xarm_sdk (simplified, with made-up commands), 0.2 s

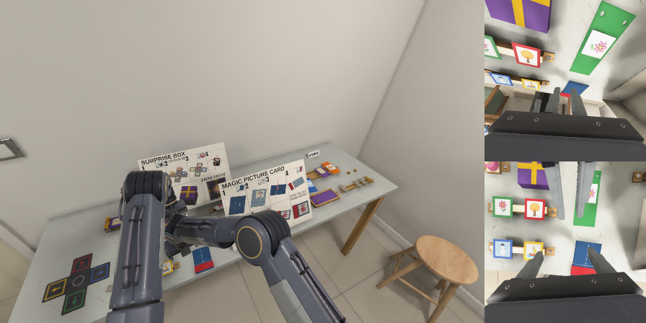R 413 317 75, 19 18 -97, 69 -72 0, 88. L 482 363 83, -37 -38 -85, 71 -70 0, 20. Base. Camera 58 19 818, 78 15 -61, 19 -98 0
right.set_servo_cartesian([412.6, 317.4, 74.7, 179.8, -14.8, 44.0])
right.set_gripper_position(682)
left.set_servo_cartesian([482.2, 362.7, 83.4, 179.7, 32.0, 45.5])
left.set_gripper_position(156)
base.move(0.0, 0.0, 0.0)

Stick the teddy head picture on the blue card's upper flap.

right.set_servo_cartesian([413.2, 317.7, 74.4, 179.8, -14.9, 44.0])
left.set_servo_cartesian([482.5, 363.5, 82.9, 179.8, 31.9, 45.6])
base.move(22.1, -6.1, 3.5)
